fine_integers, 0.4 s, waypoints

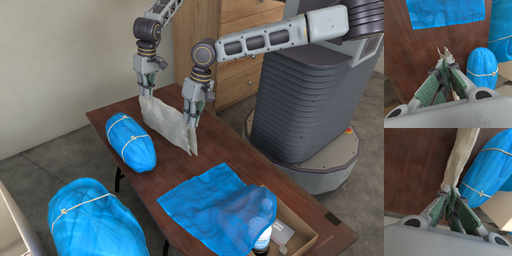R 729 -288 159, 16 2 -99, 98 12 16, 2. L 706 -44 160, 23 -3 -97, 97 9 22, 2. Camera 1156 531 724, -48 -61 -63, -78 62 0
72947,-28778,15884,20070,22678,1886,249,70608,-4376,15954,19885,21720,1909,234

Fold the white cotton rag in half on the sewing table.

73770,-27221,16949,19970,22516,2183,0,71393,-2817,17115,19736,21529,2276,0
